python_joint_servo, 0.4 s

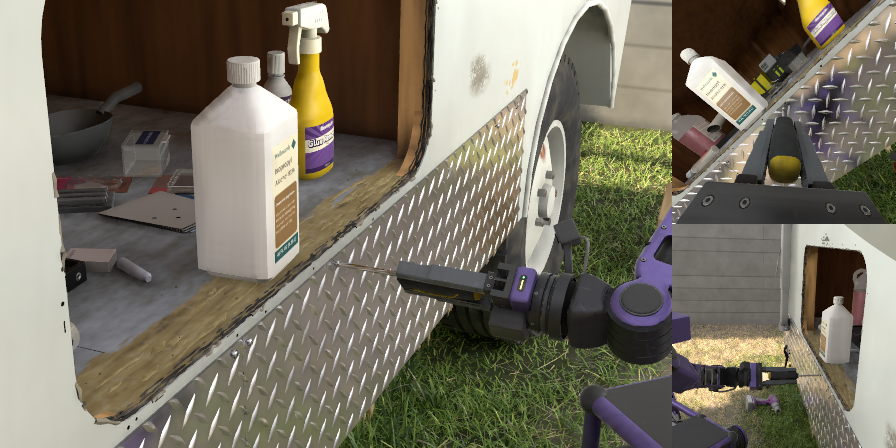R joints 21 113 40 119 -55 -77 164, 363 353 -22, 71 70 0, 46 -47 -76, 28. Torso joints 57. Camera -585 794 461, 87 -32 -37, -35 -94 0
arm.servo_j([0.368, 1.978, 0.700, 2.085, -0.962, -1.352, 2.869])
arm.gripper.move(0.028)
torso.move(0.057)

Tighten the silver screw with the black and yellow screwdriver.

arm.servo_j([0.361, 1.967, 0.694, 2.083, -0.970, -1.356, 2.839])
arm.gripper.move(0.000)
